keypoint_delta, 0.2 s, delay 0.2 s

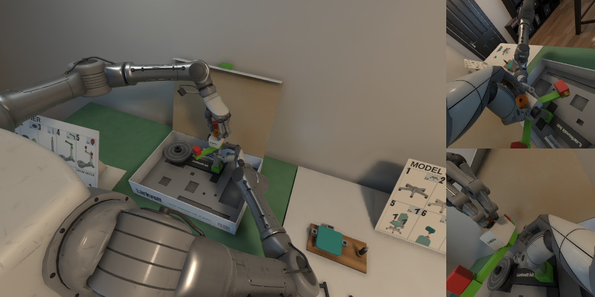R -10 707 676, -88 24 41, 42 -1 91, 18, tips 16 34 134, 26 68 135, 8 68 135, -11 47 60. L -15 604 678, -1 100 1, -69 -2 72, 36, tips 14 -25 133, 26 -77 135, 6 -78 135, -11 -45 62. Base. Camera 1678, 1 72 70, 100 -2 0

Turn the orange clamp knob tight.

R500500500507499513495500487t501531487i498487495m498485494r500500500 L498500497481500459526499538t500503501i500498500m500498500r500501509 B500500500
